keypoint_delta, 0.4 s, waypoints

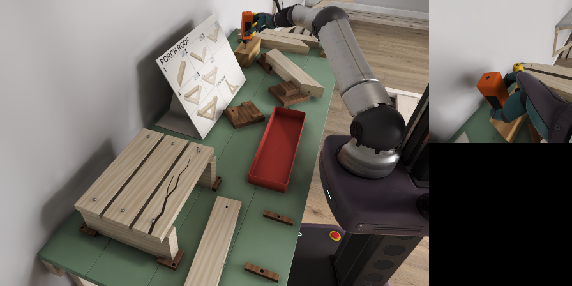R 140 567 1353, -82 58 -2, -4 -3 100, 52, tips 16 13 124, 24 80 125, 6 79 125, -10 41 66, -22 40 59. Base. Camera 721, 0 67 74, 100 0 0

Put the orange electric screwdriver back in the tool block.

R531480497498501483500500523t500491500i500508500m499515500r500499500l501499501 B500500500
